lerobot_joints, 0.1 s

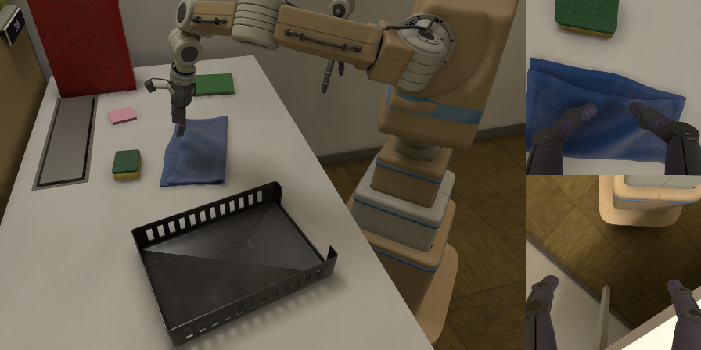R joints 99 20 -96 115 -84 3 95, 336 -154 73, 0 0 -100, 0 100 0, 126, tips 0 -74 146, 0 74 147. L joints 109 27 -125 59 -61 17 -95, 577 364 99, 25 3 -97, 74 -65 18, 38, tips 0 27 146, 0 -27 146. Torso joints 399. Camera -76 1031 672, 39 -67 -64, -86 -50 0
{"right_j1.pos": 99.3, "right_j2.pos": 20.0, "right_j3.pos": -96.0, "right_j4.pos": 114.8, "right_j5.pos": -84.1, "right_j6.pos": 3.5, "right_j7.pos": 94.6, "right_grip.pos": 100, "right_thumb_x.pos": 0.0, "right_thumb_y.pos": -74.4, "right_thumb_z.pos": 146.1, "right_index_x.pos": 0.0, "right_index_y.pos": 73.7, "right_index_z.pos": 146.7, "left_j1.pos": 109.0, "left_j2.pos": 27.2, "left_j3.pos": -125.3, "left_j4.pos": 58.7, "left_j5.pos": -60.7, "left_j6.pos": 16.9, "left_j7.pos": -94.8, "left_grip.pos": 30, "left_thumb_x.pos": 0.0, "left_thumb_y.pos": 27.4, "left_thumb_z.pos": 146.2, "left_index_x.pos": 0.0, "left_index_y.pos": -27.0, "left_index_z.pos": 146.3, "t1.pos": 399.3}

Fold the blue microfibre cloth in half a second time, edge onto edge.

{"right_j1.pos": 99.3, "right_j2.pos": 20.0, "right_j3.pos": -96.0, "right_j4.pos": 114.8, "right_j5.pos": -84.1, "right_j6.pos": 3.5, "right_j7.pos": 94.6, "right_grip.pos": 100, "right_thumb_x.pos": 0.0, "right_thumb_y.pos": -74.4, "right_thumb_z.pos": 146.1, "right_index_x.pos": 0.0, "right_index_y.pos": 73.6, "right_index_z.pos": 146.8, "left_j1.pos": 108.6, "left_j2.pos": 31.7, "left_j3.pos": -125.1, "left_j4.pos": 58.1, "left_j5.pos": -64.6, "left_j6.pos": 18.1, "left_j7.pos": -108.3, "left_grip.pos": 29, "left_thumb_x.pos": 0.0, "left_thumb_y.pos": 27.0, "left_thumb_z.pos": 146.1, "left_index_x.pos": 0.0, "left_index_y.pos": -26.0, "left_index_z.pos": 146.3, "t1.pos": 398.9}
